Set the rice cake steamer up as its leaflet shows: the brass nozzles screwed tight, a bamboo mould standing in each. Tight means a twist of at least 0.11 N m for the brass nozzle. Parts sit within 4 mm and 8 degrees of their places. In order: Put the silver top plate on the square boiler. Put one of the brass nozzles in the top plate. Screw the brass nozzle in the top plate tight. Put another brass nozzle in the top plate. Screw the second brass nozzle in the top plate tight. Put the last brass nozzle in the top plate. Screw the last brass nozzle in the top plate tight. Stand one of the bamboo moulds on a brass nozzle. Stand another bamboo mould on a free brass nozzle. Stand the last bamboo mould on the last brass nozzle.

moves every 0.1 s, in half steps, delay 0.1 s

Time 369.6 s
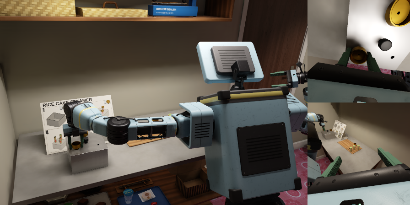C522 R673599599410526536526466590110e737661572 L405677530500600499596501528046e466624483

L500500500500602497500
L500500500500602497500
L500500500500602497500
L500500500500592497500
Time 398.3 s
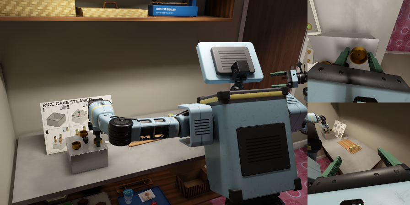C522 R673599599410526536526466590110e737661572 L431676541500600500525500403056e470620474

L500498500501398502500
L499500498500398500500
L500500500500398500500
L500502500500398500500
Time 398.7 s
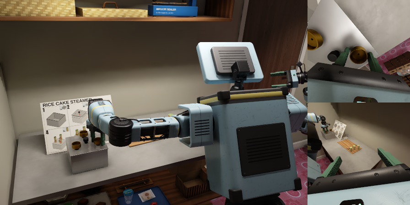C522 R673599599410526536526466590110e737661572 L431676541500600500590500457056e470621474

L500500500501398502500e498506501
L500500500500398503500
L500500500500398503500
L500500500500398500500
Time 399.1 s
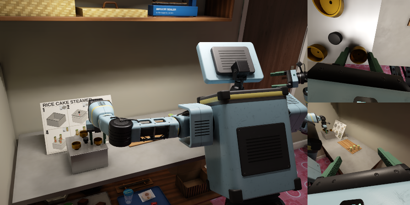C522 R673599599410526536526466590110e737661572 L431676541499600499594501534056e470621474

L500500500500398500500
L500500500501398502500
L500500500501398502500e498506501
L500500500500406500492
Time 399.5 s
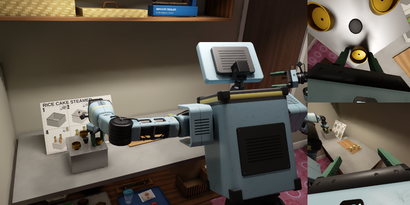C522 R673599599410526536526466590110e737661572 L431676541500600500552501586056e470620474

L500500500500444500500
L500500500500492500492
L500500500500544500492
L500500500500580500500
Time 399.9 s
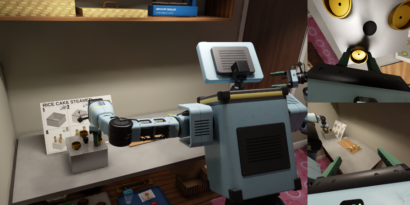C522 R673599599410526536526466590110e737661572 L431676541500600500517500599046e470621474

L500500500500596500500
L500500500499598498492
L500500500499598498500e500504500
L500500500500598500500
